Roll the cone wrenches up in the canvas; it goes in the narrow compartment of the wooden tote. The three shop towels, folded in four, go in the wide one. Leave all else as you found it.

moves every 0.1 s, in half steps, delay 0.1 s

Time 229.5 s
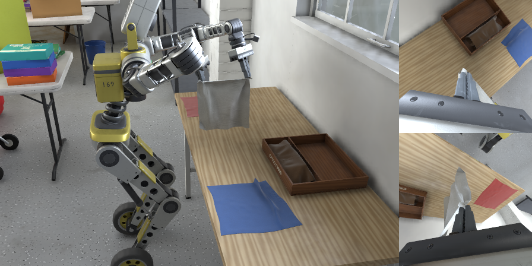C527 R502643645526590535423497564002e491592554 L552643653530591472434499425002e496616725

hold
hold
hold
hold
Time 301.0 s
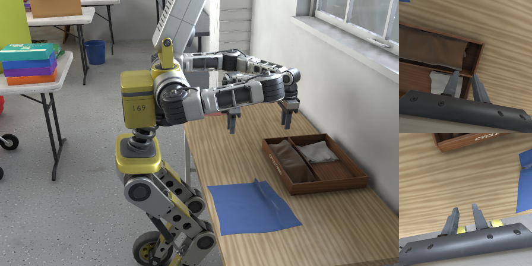C527 R532686610500600499517499401031e556614545 L589686620500600500483500599031e534629666

B498500509
B495500519
B492500530
B489500540
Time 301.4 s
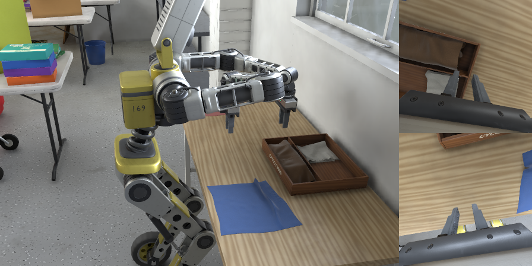C527 R529686614500600499522499402031e556614549 L586686626500600500478500598031e528629669

B487499549
L499500503 B485499556
R498500501 B483499563
B481499570
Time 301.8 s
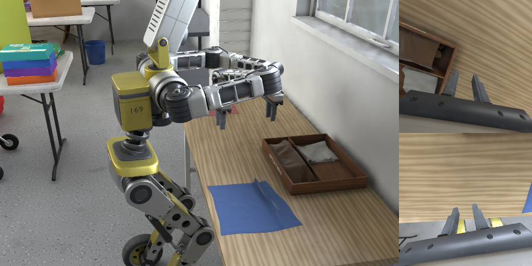C527 R518686623500600499537499407031e556614564 L572686645500600500463500593031e508629678

B480499575
B479498578
R501500502 L500500500 B479498580
B479498582
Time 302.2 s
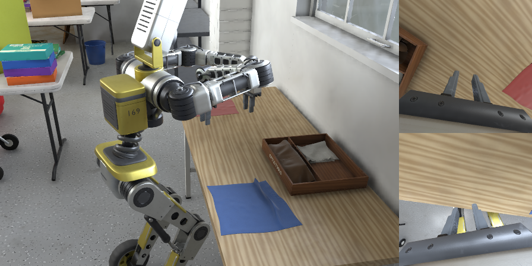C527 R501686633500600499558499418031e551614584 L549686666500600500442500582031e478629684

B479499582
B479499580
B479499576
B481498571
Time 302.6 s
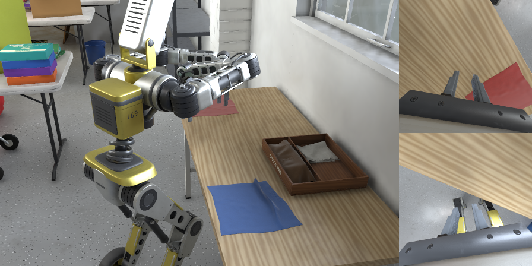C527 R481686639501600500575499434031e541614603 L519686683500600500425500566031e447629683

B482498566
R502500499 B484499560
B486500552
B489500543
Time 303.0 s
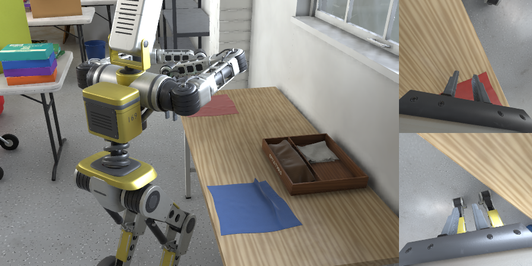C527 R465686640501600500586499449031e531614616 L495686690500600500414500551031e424629677

L502500499 B491500534
B494500524
L502500499 B496500514
R502500499 L504500499 B499500507
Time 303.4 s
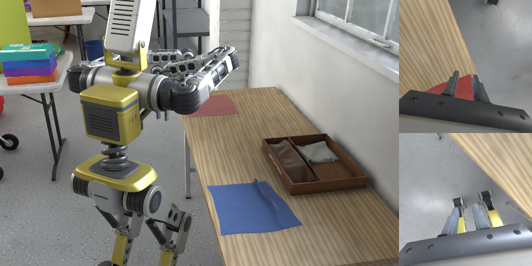C527 R459686639501600500590499456031e526614621 L485686692500600500410500544031e415629673

L502500499 B502500510
B505500522
B508500537
R498500501 B510500550
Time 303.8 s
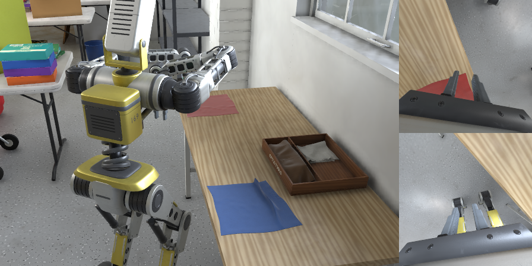C527 R455686642500600500592500462031e524614628 L478686696500600500408500538031e409629674

L498500501 B512500560
L498500501 B514501568
L498500501 B515501573
B516501576
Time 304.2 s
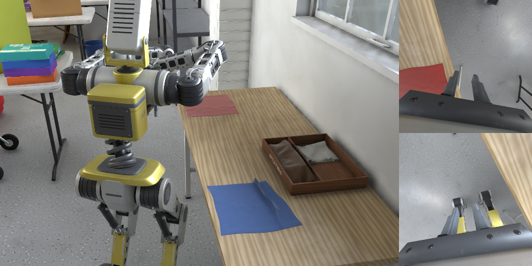C527 R443686651501600500598499480031e512614650 L454686708500600500402500520031e391629673

B516501575
L500500500 B515501572
B513501567
B512501559
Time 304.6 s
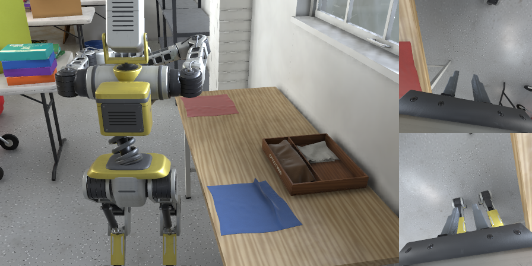C527 R427686657501600500600499502031e495614671 L426686716500600500400500498031e372629667

B510501548
B507500536
L502500499 B504500523
R502500499501500502500 L504500499 B502500510
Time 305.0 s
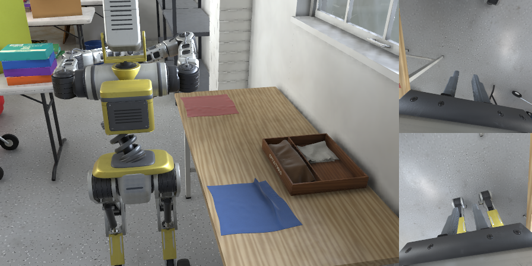C527 R418686659501600500599499513031e484614681 L410686717500600500401500487031e362629663

B505500502
B511500499
L501500502 B519500499
B527500500
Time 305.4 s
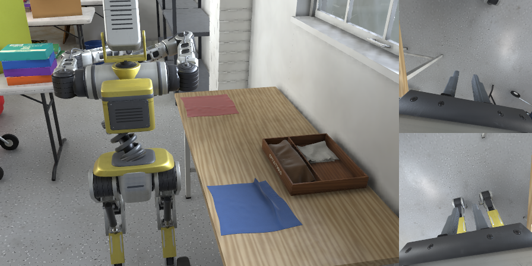C527 R417686663500600500599500514031e484614685 L410686721500600500401500487031e362629667

B535500501
B542500501
B548500500
B554500500
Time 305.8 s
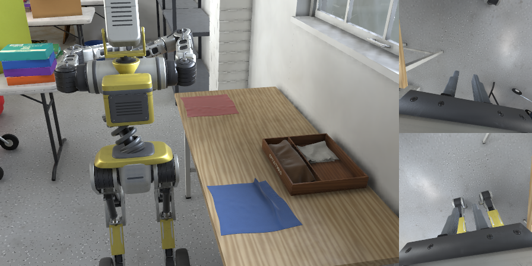C527 R415686680500600500599500514031e481614702 L407686738500600500401500486031e359629684

B559500500
B563500501
B567500501
B569500500
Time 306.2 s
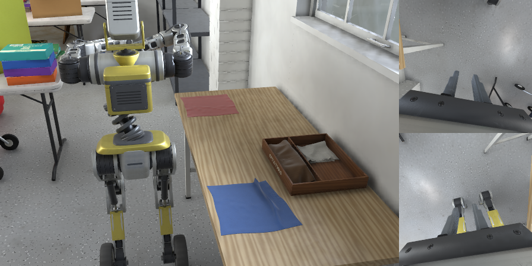C527 R410686706500600500599500514031e477614729 L402686764500600500401500486031e354629710

B571500500
B572500500
B573500501
B572500501
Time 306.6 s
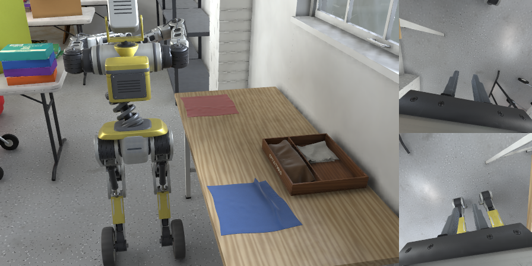C527 R405686737500600500599500514031e471614759 L397686795500600500401500486031e349629741

B569500500
B566500500
B563500500
B560500500
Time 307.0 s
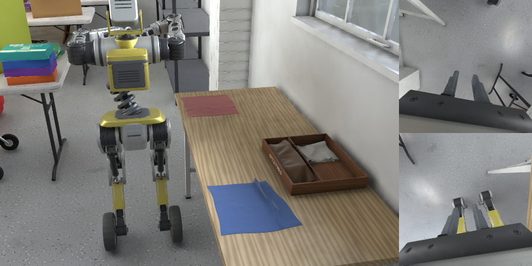C527 R400686765500600500599500514031e467614788 L392686823500600500401500486031e344629769

B555500500
B548500501
B541500501
B535500500
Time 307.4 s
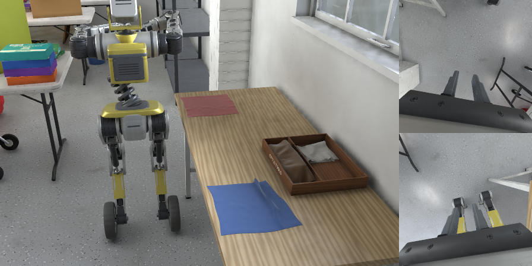C527 R396686787500600500599500514031e463614809 L388686844500600500401500486031e341629790

B528500500
B520500500
B512500500
hold
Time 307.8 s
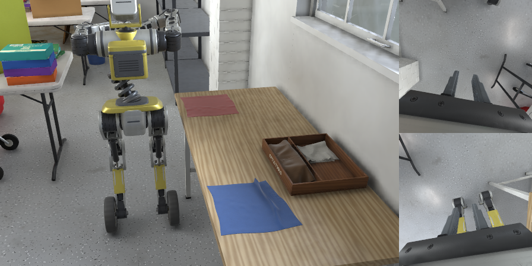C527 R395686796500600500599500514031e461614818 L387686854500600500401500486031e339629799

B501500496
B500500490
B500500483
B500500476
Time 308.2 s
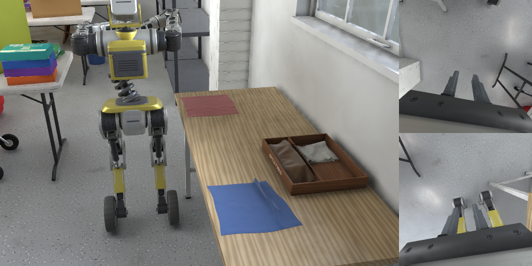C527 R397686796500600500599500511031e464614817 L390686854500600500401500489031e341629801

B500500469
B500500463
L503500501 B500500457
R502500499 B500500451
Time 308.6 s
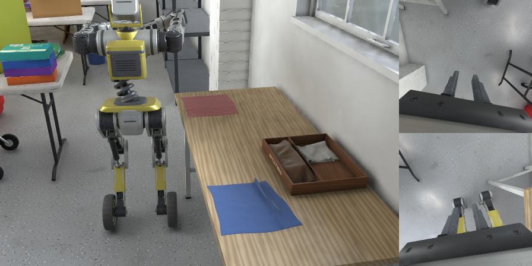C527 R405686797500600500600500501031e473614811 L404686856500600500400500499031e350629808

L502500499 B501500445
B501500440
B500500436
B499500431
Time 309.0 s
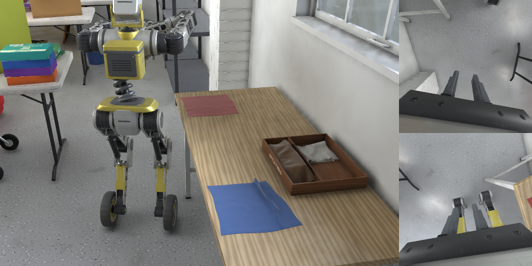C527 R418686798500600500599500483031e488614799 L428686855500600500401500517031e366629818

R500498500500502500500 B500500427
L502500499 B500500423
B500500421
B500500418
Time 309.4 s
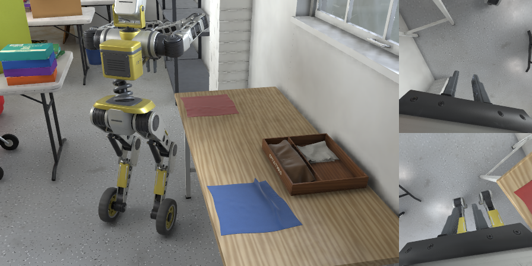C527 R435686794500600500592500461031e503614780 L457686848500600500408500539031e389629826

L500500500 B500500417
B500500415
B500500414
L500500500500502500500 B500500414
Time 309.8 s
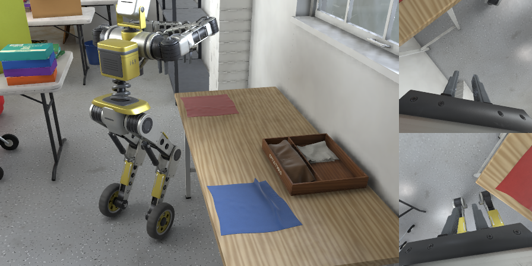C527 R452686787500600500579500439031e514614755 L487686833500600500420500561031e415629828

L500500500 B500500415
B500500415
B500500416
B500500418
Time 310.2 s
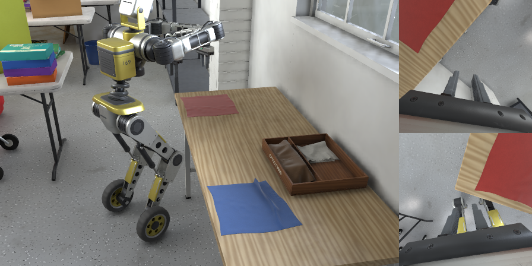C527 R466686775500600500561500421031e519614728 L513686810500600500439500579031e442629824

B500500421
B500500425
B500500428
B500500432
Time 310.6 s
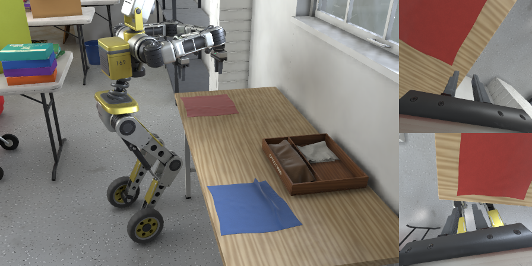C527 R476686761500600500542500409031e517614704 L530686785500600500458500591031e464629815

B500500436
B500500441
B500500446
L499500503 B500500452
